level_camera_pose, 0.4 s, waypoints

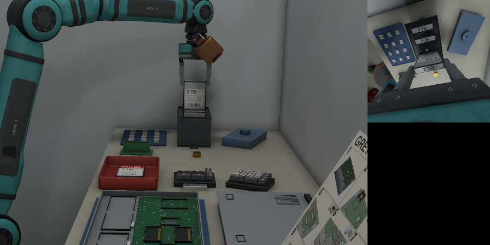R 44 295 1977, 0 100 0, 100 0 1, 73. Camera 501, 1 21 98, 100 -2 0
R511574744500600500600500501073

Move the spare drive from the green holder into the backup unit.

R511582744500600500600500501063
